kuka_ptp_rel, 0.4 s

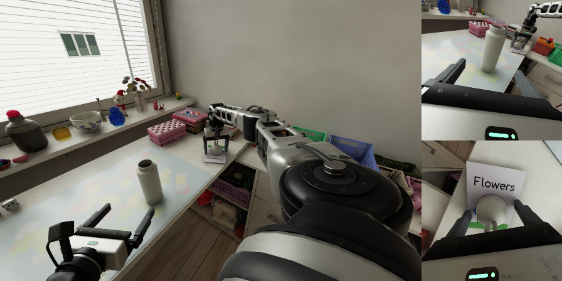R joints 74 60 -83 32 -88 79 -167, 450 -623 26, 0 0 -100, 66 75 0, 95. L joints 15 3 -46 109 -152 39 -12, 412 -157 110, 49 -85 -21, -87 -50 0, 110. Torso joints 326. Camera 92 -73 473, 50 -70 -51, -82 -58 0

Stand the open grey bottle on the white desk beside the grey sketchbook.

R: PTP_REL {A1 3.04, A2 1.86, A3 -0.14, A4 3.17, A5 -1.41, A6 2.76, A7 1.57}
R: GRIP(100.5)
